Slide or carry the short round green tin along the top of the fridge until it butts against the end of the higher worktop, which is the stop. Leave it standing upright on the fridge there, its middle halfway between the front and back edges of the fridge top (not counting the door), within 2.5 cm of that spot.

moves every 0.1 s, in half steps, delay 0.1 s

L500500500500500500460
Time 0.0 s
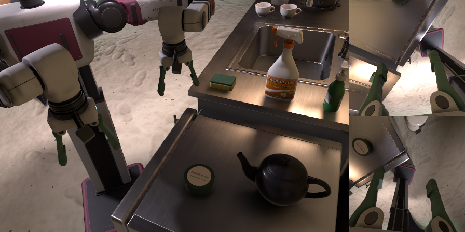C541 R445611350500600500405500469100e394575376 L493625424500600500405500468100e514578479

L499502492496496500460
L498508480490488499460
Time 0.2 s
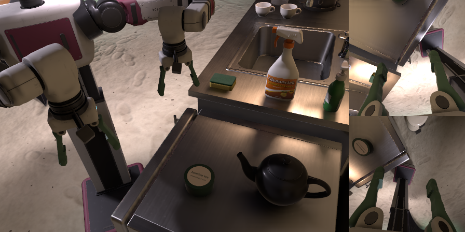C541 R445611350500600500405500469100e394575376 L493625424500600499405500468100e514578479

L499514470486480500500
L499518460482474502500
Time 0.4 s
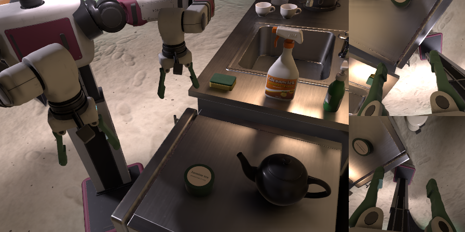C541 R445611350500600500405500468100e394575376 L492627422500600495407498463098e514580479

L501520456480470502460
L499520458480468502460
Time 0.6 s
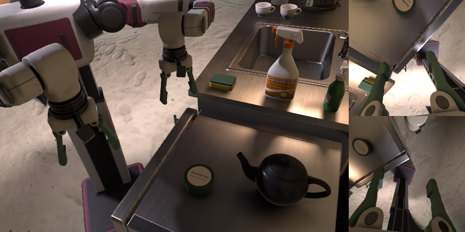C541 R445611350500600500405500468100e394575376 L493630416500599486414493450079e514586478

L499520458480468504466
L499520460482468504500
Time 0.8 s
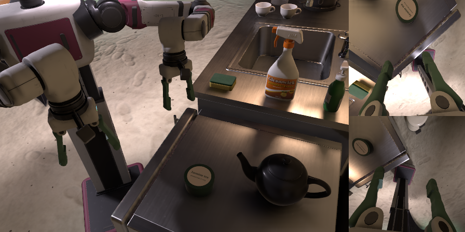C541 R445611350500600500405500469100e394575376 L493632411501598479421488440061e513590477

L502520462485468506500
L502520462485468506500
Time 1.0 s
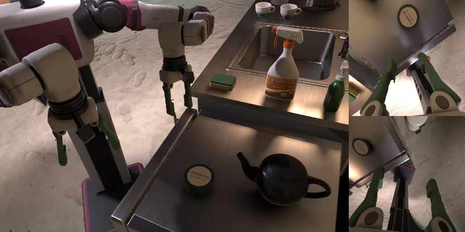C541 R445611350500600500405500469100e394575376 L493634407502596474429483432045e512595475

L502520464487466508500
L500520464487466510500
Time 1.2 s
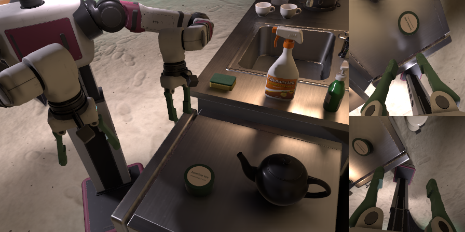C541 R445611350500600500405500469100e394575376 L493637402503595469439477424045e511600473

L500522464489466509500
L500522466491466509500
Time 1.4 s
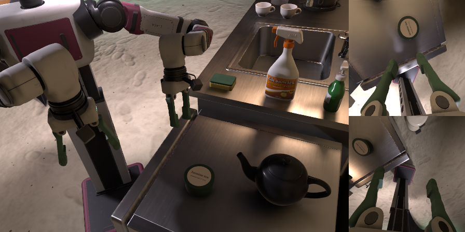C541 R445611350500600500405500469100e394575376 L493639398503594465451471418045e510605471

L500522466491466509500
L500520466491466511500
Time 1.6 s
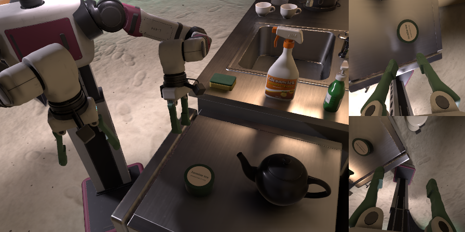C541 R445611350500600500405500469100e394575376 L493642394505593463463467413045e508610469

L500520466491468511500
L500522466491468511500
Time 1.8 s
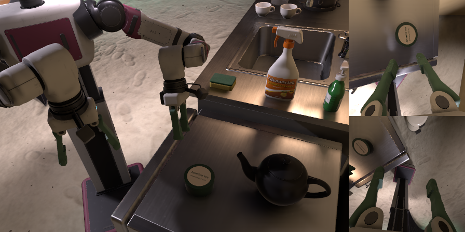C541 R445611350500600500405500469100e394575376 L493644390505592461476463410045e505614466

L498522466493466513500
L498522466493466513500
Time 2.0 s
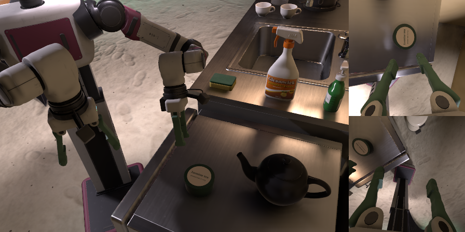C541 R445611350500600500405500469100e394575376 L493647386506591459490460409045e503618463

L498522464493466513500
L498522464493466513500
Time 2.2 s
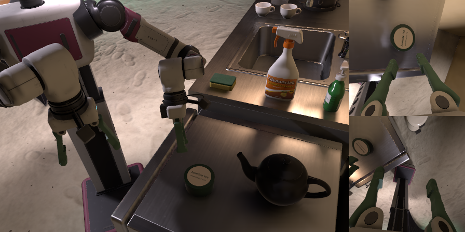C541 R445611350500600500405500469100e394575376 L493649383506590458501458409045e502620462

L496522466495468513500
L496522466495468513500
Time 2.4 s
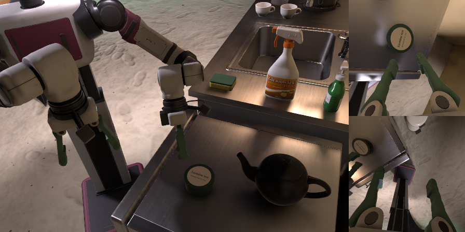C541 R445611350500600500405500469100e394575376 L493652378507590457518456412045e497624457

L496522466495466513500
L496522464494466515500
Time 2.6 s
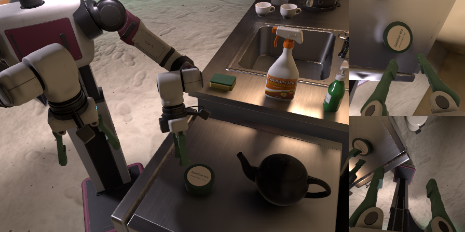C541 R445611350500600500405500469100e394575376 L492654374508590457532456416045e494627454

L496522464494466515500
L494522466496468515500
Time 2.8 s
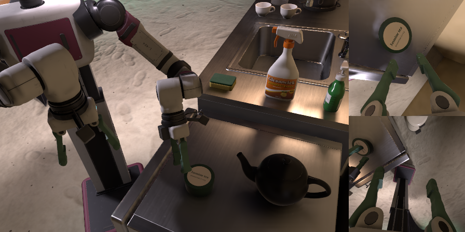C541 R445611350500600500405500469100e394575376 L492657370509589456546457422045e492629451

L494522466495468513500
L494522466495466513500
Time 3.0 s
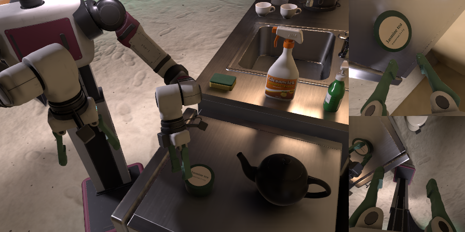C541 R445611350500600500405500469100e394575376 L491660367510589456557459429045e489630448

L495518470497472512500
L496514478497480508500
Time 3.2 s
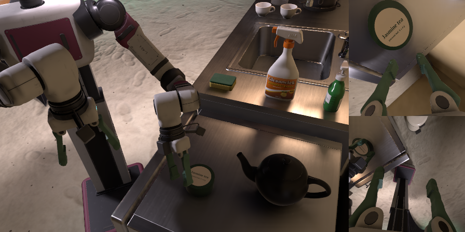C541 R445611350500600500405500469100e394575376 L491662363510589456567461437045e486631444

L496508486496488504500
hold
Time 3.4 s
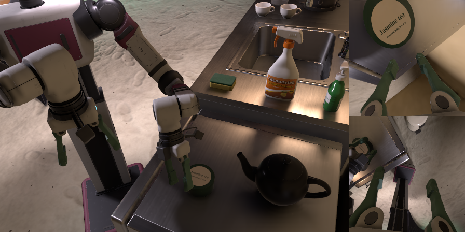C541 R445611350500600500405500469100e394575376 L490663362510589456571462440045e486632444

hold
L500498502500500500500
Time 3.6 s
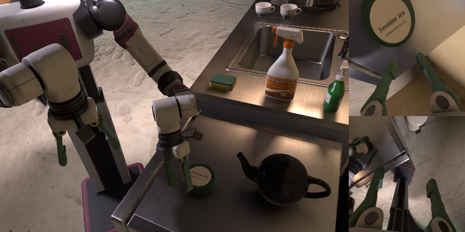C541 R445611350500600500405500469100e394575376 L490663361511589455571462441045e485632443

hold
L502504498
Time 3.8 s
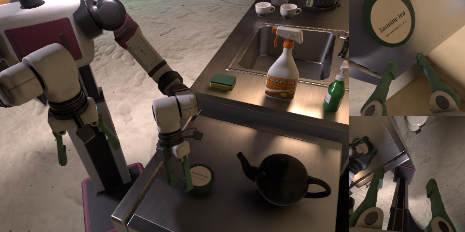C541 R445611350500600500405500469100e394575376 L490663361510589456571462441045e485632443

L503524494
L505542493
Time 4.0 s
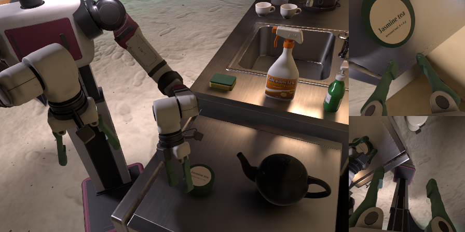C541 R445611350500600500405500469100e394575376 L491665361511589456571462441045e484632443

L512554499
L519554506
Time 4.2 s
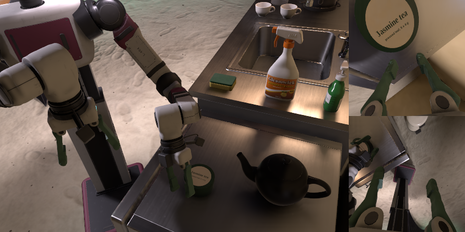C541 R445611350500600500405500469100e394575376 L492671360510589456571462441045e483634444

L522534516
L527512525
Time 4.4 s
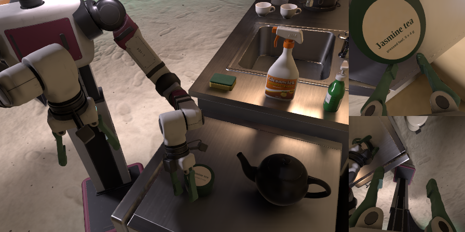C541 R445611350500600500405500469100e394575376 L494676362510589456571462441045e483634446

L536502536500500498500
L548500549502500496500
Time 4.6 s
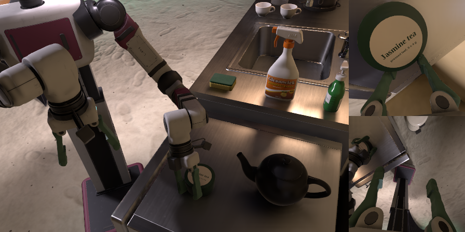C541 R445611350500600500405500469100e394575376 L498676365511589456571462441045e486633449

L561500561503498494500
L572500570503498492500
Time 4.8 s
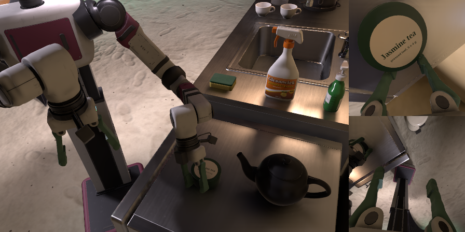C541 R445611350500600500405500469100e394575376 L505676372513589457570461441045e490631455

L577500576503500490500
L575500576505500489500
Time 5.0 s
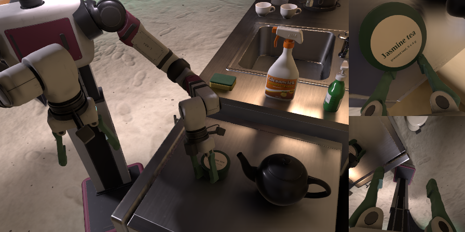C541 R445611350500600500405500469100e394575376 L514676381517589458569459440045e494628463

L575500576507498487500
L575500578506498485500
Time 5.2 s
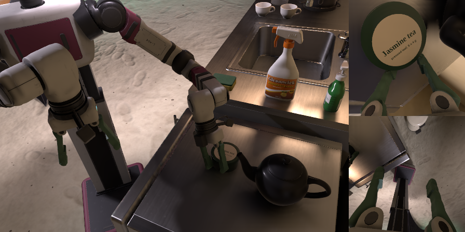C541 R445611350500600500405500468100e394575376 L522676389521589460567457440045e498624470

L575500578508500485500
L574500580510500485500
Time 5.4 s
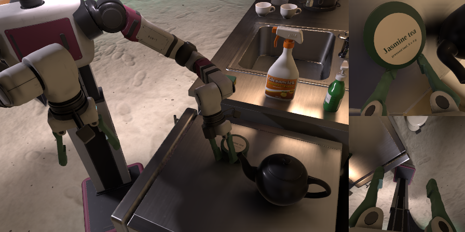C541 R445611350500600500405500469100e394575376 L531676398526589463565455439045e501620476

L574500580512500483500
L572498580514500482500
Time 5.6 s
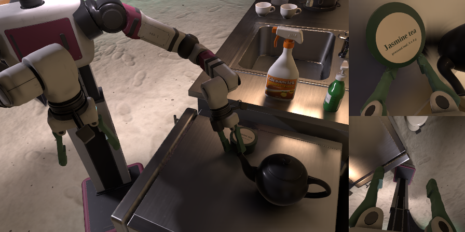C541 R445611350500600500405500469100e394575376 L537676405530589465563454437045e502617478

L567498577514500484500
L560498568515500486500
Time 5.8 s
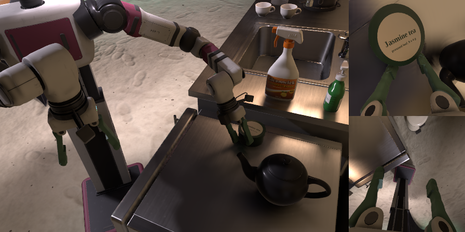C541 R445611350500600500405500469100e394575376 L547676416537588471559454434045e504611485

L544500551513498488500
L528500533507498493500
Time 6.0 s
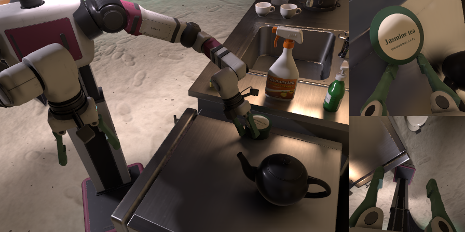C541 R445611350500600500405500469100e394575376 L552676422541588476557455432045e505609486

L514500517
L503500506502500498500
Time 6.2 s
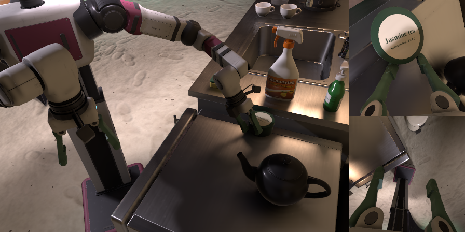C541 R445611350500600500405500469100e394575376 L554676424542588477557455431045e505608487

hold
hold
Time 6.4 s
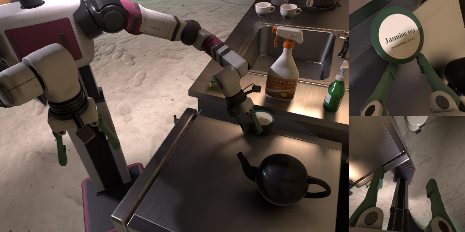C541 R445611350500600500405500469100e394575376 L554676424542588477557455431045e505608487

hold
L502500502
L502500504
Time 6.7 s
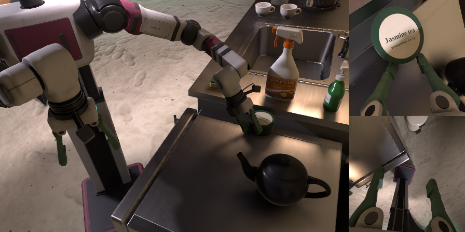C541 R445611350500600500405500469100e394575376 L554676424542588477557455431045e505608487

L503498506
L505498506
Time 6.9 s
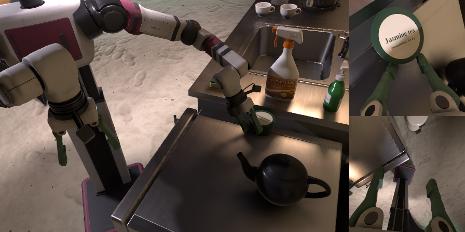C541 R445611350500600500405500469100e394575376 L554676424542588477557455431045e505608487

L505500506
L503500506
